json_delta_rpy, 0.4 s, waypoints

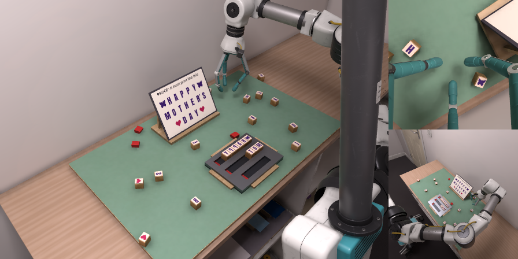R 691 -361 69, 0 11 -99, 89 46 5, 40, tips 0 -26 199, 23 13 199, -23 13 200. Base. Camera 17 447 780, 54 -52 -66, -69 -72 0

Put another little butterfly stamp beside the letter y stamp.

{"arm": {"position": {"x": 52.5, "y": 5.1, "z": -2.1}, "rotation": {"roll": -0.2, "pitch": -0.3, "yaw": 0.0}, "thumb": {"thumb_x": 0.0, "thumb_y": -0.1, "thumb_z": 0.0}, "index": {"index_x": -0.6, "index_y": -0.1, "index_z": 0.0}, "middle": {"middle_x": 0.0, "middle_y": -0.1, "middle_z": 0.1}}}
